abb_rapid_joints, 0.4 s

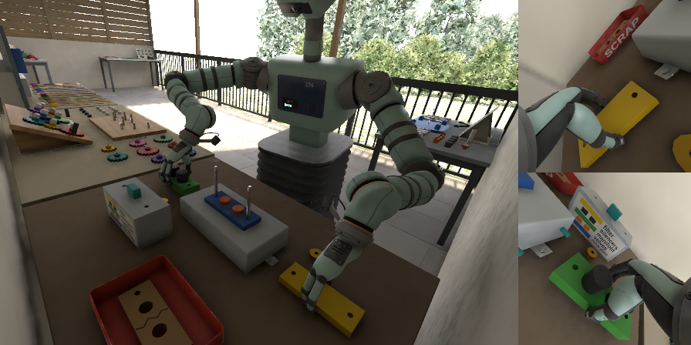R joints 74 59 -74 114 64 -91 116, 536 -170 815, 0 0 -100, 99 -15 0, 49, tips 12 8 105, 20 69 105, 6 70 105. L joints 40 47 -15 86 66 -77 34, 617 339 794, 1 0 -100, -99 13 -1, 49, tips 13 -8 105, 20 -69 105, 5 -70 105. Torso joints 187. Base. Camera 947 408 1185, -74 -50 -44, -59 81 7
T_ROB_R: MoveAbsJ [73.7,58.7,-74.3,114.2,64.3,-90.5,115.6], vmax, fine, tool0;
T_ROB_R: g_MoveTo 48.9;
T_ROB_R: Set_thumb [12.4,8.2,104.6];
T_ROB_R: Set_index [20.2,69.4,105.3];
T_ROB_R: Set_middle [5.8,69.9,105.1];
T_ROB_L: MoveAbsJ [39.7,47.5,-14.8,85.5,66.4,-77.2,33.6], vmax, fine, tool0;
T_ROB_L: g_MoveTo 48.9;
T_ROB_L: Set_thumb [12.6,-7.8,104.6];
T_ROB_L: Set_index [20.4,-69.2,105.0];
T_ROB_L: Set_middle [5.2,-69.5,105.2];
Set_torso [186.5];
Set_base [0.0,0.0,0.0];

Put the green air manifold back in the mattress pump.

T_ROB_R: MoveAbsJ [83.9,62.6,-71.4,118.1,79.4,-97.4,116.3], vmax, fine, tool0;
T_ROB_R: g_MoveTo 34.3;
T_ROB_R: Set_thumb [13.6,25.8,102.7];
T_ROB_R: Set_index [19.1,59.3,104.1];
T_ROB_R: Set_middle [4.8,60.7,104.0];
T_ROB_L: g_MoveTo 33.9;
T_ROB_L: Set_thumb [13.6,-25.4,102.6];
T_ROB_L: Set_index [19.9,-60.2,104.1];
T_ROB_L: Set_middle [5.5,-60.8,103.3];
Set_base [0.0,-0.1,0.0];
